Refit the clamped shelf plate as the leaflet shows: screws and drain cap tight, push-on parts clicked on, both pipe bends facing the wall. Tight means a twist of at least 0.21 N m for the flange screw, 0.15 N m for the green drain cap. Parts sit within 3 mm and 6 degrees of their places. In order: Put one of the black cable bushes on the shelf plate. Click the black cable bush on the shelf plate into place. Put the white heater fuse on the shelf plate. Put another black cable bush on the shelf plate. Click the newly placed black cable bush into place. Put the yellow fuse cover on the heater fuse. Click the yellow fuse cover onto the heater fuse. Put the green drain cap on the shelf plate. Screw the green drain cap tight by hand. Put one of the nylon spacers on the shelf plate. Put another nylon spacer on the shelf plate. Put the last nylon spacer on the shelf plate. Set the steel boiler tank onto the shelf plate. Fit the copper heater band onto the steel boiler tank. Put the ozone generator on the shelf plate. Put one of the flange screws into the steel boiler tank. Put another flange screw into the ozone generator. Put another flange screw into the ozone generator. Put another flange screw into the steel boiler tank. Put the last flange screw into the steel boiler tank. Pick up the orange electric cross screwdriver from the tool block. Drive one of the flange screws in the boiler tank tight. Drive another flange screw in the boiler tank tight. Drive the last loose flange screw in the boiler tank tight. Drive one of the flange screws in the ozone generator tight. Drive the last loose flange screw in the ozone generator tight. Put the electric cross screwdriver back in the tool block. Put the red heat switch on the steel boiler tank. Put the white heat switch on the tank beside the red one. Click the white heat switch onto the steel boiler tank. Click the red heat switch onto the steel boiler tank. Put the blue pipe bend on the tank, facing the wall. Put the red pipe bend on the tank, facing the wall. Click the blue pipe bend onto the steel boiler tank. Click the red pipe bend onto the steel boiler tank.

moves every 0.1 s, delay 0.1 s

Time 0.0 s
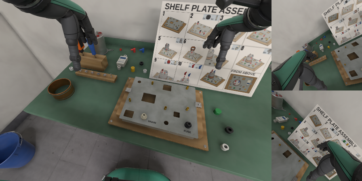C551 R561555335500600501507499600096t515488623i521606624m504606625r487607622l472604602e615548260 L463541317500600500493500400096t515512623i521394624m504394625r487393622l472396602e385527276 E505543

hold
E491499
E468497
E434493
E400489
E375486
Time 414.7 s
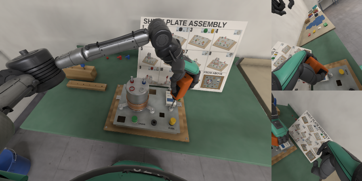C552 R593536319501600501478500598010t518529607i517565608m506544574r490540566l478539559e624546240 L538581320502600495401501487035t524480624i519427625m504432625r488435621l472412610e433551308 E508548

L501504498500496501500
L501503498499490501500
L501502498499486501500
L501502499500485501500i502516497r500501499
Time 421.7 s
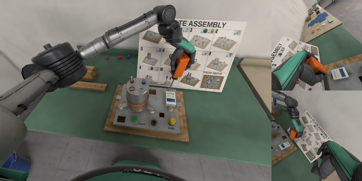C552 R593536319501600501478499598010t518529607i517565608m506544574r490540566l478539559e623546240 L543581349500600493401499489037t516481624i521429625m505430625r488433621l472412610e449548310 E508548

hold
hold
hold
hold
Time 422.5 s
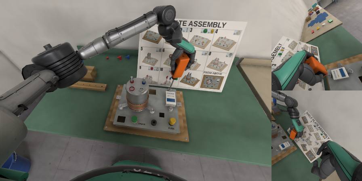C552 R593536319501600501478499598010t518529607i517565608m506544574r490540566l478539559e623546240 L543581349500600493401499489036t516481624i521429625m505430625r488433621l472412610e449548310 E508548

hold
hold
Lt496476494r500502500
hold
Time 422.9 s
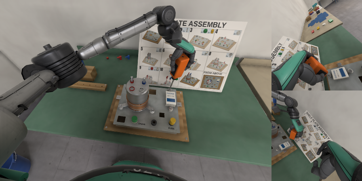C552 R593536319501600501478499598010t518529607i517565608m506544574r490540566l478539559e624546240 L543581349500600493401499488036t522481624i520428625m504432624r488436620l472412610e449548310 E508548

Lt489476494i502515497
L501507498t486476494m500502500
hold
L500507498t485476493
hold
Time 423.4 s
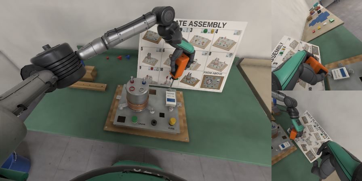C552 R593536319501600501478499598010t518529607i517565608m506544574r490540566l478539559e624546240 L543581349501600494401500487036t523481624i519427625m504432625r488436621l472412610e448548310 E508548

Lt484476493i503515497
hold
L500506499499499501500
L501505499499492501500
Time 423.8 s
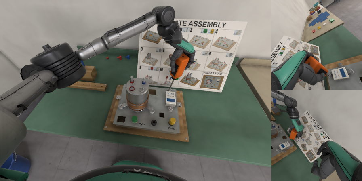C552 R593536319501600501478499598010t518529607i517565608m506544574r490540566l478539559e623546240 L543581349501600494401500486036t523480624i520427625m504432625r488436621l472412610e448548310 E508548

L501504499499487501500
L502504500500485501500
L502504500500485501500
L502503500500484501500
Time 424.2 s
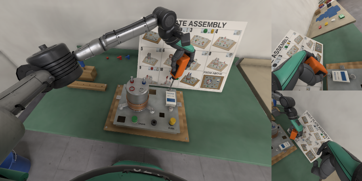C552 R593536319501600501478499598010t518529607i517565608m506544574r490540566l478539559e624546240 L543581349502600494406499465037t516481624i522428626m504430625r488434621l472412610e446548310 E508548

L501503501499484501500
L501503502499483501500t495476494i500512497r500505498
L501503501500487501500t498477495i500511498m500506498
Lt502477495i499509498
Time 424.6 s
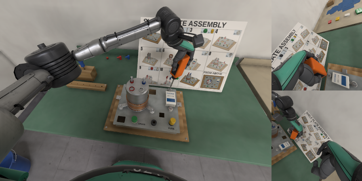C552 R593536319501600501478500598010t518529607i517565608m506544574r490540566l478539559e623546240 L544581349502600494417498444036t507481623i522430625m504429626r487430622l472412610e445548310 E508548

L499502500500498500500t505476495
L499500500
L499495500t506476495i500509498r501506498
L500486500
